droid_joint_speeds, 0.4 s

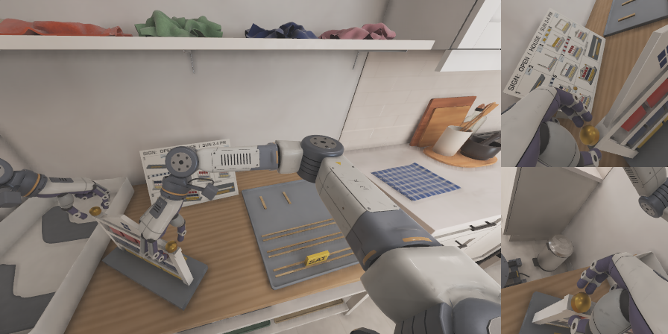R joints 91 19 -89 96 119 -67 -51, 422 69 238, -1 0 -100, -53 85 0, 38, tips 14 21 124, 24 73 125, 6 73 125, -10 40 65, -21 39 58. L joints 66 47 -45 76 89 -81 -37, 633 290 241, 0 0 -100, -53 85 0, 38, tips 15 -21 124, 24 -73 125, 6 -73 125, -10 -40 66, -22 -39 59. Torso joints 766. Base. Head -22 35. Camera 132 -32 645, 76 -30 -57, -37 -93 0

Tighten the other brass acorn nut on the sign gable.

[0.09, 0.01, 0.09, 0.01, 0.07, -0.09, 0.06, 0.61, 0.000, 0.000, 0.000, 0.000, 0.000, 0.000, 0.000, 0.000, 0.000, 0.000, 0.000, 0.000, -0.001, 0.000, 0.004, 0.11, -0.01, 0.02, -0.01, 0.01, -0.11, 0.05, 0.61, 0.000, 0.000, 0.000, 0.000, 0.000, 0.000, 0.000, 0.000, 0.000, 0.000, 0.000, 0.000, 0.001, 0.000, 0.003, 0.000, 0.000, 0.000, 0.000, 0.00, 0.00]
